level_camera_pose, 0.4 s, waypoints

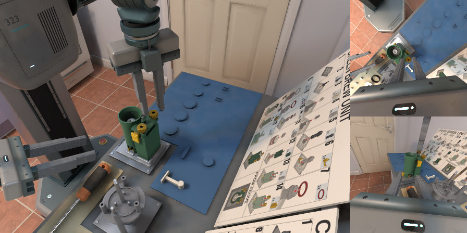R -228 440 354, 76 34 55, 59 0 -81, 46. L -69 374 420, 0 100 0, 90 0 44, 27. Camera 538, -3 70 72, 100 4 0
R443610338576534555559500419046 L483593355500600500590500544027

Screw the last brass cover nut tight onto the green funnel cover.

L483593355500600500510500600027
